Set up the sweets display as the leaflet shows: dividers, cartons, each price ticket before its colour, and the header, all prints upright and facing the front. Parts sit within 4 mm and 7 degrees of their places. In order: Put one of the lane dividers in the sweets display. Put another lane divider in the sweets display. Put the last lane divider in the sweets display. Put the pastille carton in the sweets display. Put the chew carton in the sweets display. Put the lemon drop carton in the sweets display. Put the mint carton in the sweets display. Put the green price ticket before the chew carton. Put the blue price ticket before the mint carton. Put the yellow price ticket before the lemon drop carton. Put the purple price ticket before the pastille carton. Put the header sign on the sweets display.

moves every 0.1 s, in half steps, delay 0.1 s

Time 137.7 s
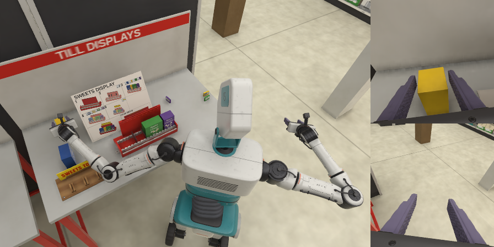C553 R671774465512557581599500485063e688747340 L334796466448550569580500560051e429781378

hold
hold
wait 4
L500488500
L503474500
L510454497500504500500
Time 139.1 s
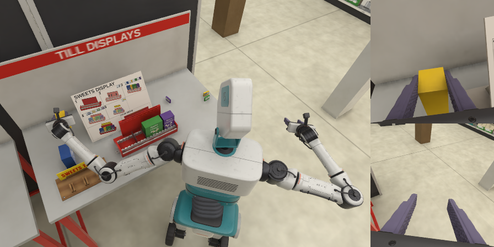C553 R671774465512557581599500485063e688747340 L346772460465550579592500540050e427774374

L566416472501538498500e488466499
L567416471501538498500e482460507
L569416472500538500500
L575420474500538500500
L583428477500538500500
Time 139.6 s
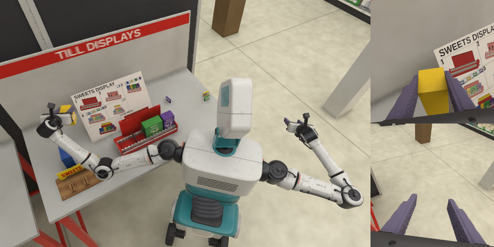C553 R671774465512557581599500485063e688746340 L365749452495550586600500505050e423763375

L592436482500538500500e492464497
L600450490500540500500e501468476
L608464496501540498500e505474464
L612478502501538498500e507480460
L615488507501538498500e509488464
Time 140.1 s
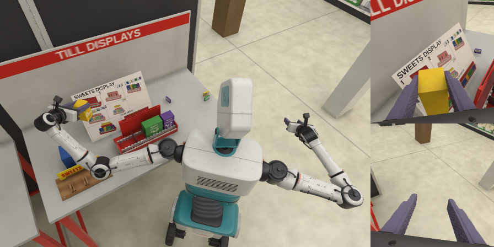C553 R671774465512557581599500485063e688746340 L393737450526550583595501470050e423755368

L616496510501540498500e505498484
L614500511501540498500
L614500511500538497500
L616500510498538499500
L614500508500538500500
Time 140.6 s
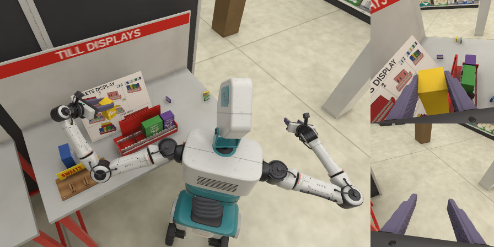C553 R671774465512557581599500485063e688747341 L425737452554551568578500438050e424756367

L613500510501538498500
L612500512500538497500e491502531
L610502513500538497500e491500536
L608506519501538498500e491498538
L606510525501538498500
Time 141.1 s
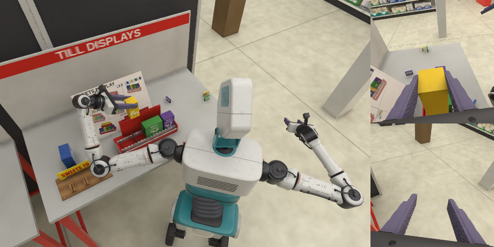C553 R671774465512557581599500485063e688746341 L456737456574550544551500414050e422757375

L601514532500538500500
L598520536500538500500
L593526543501538498500
L588528549501536498500
L584530551498536499500
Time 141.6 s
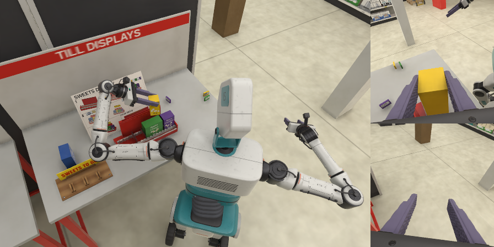C553 R671774465512557581599500485063e688746340 L481743465585550517519500402050e419751388

L581532552500536500500
L580532553501536498500
L577530551501534498500
L561526541500526500500
L541516529502516501500
